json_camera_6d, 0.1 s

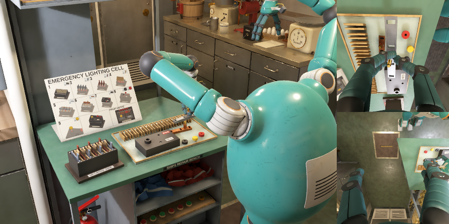R 439 -346 1546, 1 90 44, -84 25 -49, 126, tips 0 -75 146, 12 74 147, -12 74 147. L 97 0 1605, 2 90 44, 46 39 -80, 0, tips 0 9 144, 12 -1 144, -12 -14 147. Base. Camera 843, -1 -89 -45
{"right": {"position": [0.439, -0.346, 1.546], "rotation": [0.549, 0.365, -0.752, -0.835, 0.254, -0.487], "gripper": 0.126, "thumb": [0.000, -0.075, 0.146], "index": [0.012, 0.074, 0.147], "middle": [-0.012, 0.074, 0.147]}, "left": {"position": [0.097, 0.000, 1.605], "rotation": [0.890, -0.217, 0.401, 0.455, 0.386, -0.802], "gripper": 0.000, "thumb": [0.000, 0.009, 0.144], "index": [0.012, -0.001, 0.144], "middle": [-0.012, -0.014, 0.147]}, "base": [0.000, 0.000, 0.000]}

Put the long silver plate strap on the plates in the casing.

{"right": {"position": [0.439, -0.346, 1.546], "rotation": [0.549, 0.365, -0.752, -0.835, 0.254, -0.487], "gripper": 0.126, "thumb": [0.000, -0.075, 0.146], "index": [0.012, 0.074, 0.147], "middle": [-0.012, 0.074, 0.147]}, "left": {"position": [0.079, -0.032, 1.575], "rotation": [0.837, -0.256, 0.483, 0.546, 0.361, -0.756], "gripper": 0.000, "thumb": [0.000, -0.007, 0.136], "index": [0.012, 0.002, 0.143], "middle": [-0.012, 0.007, 0.138]}, "base": [0.000, 0.000, 0.000]}
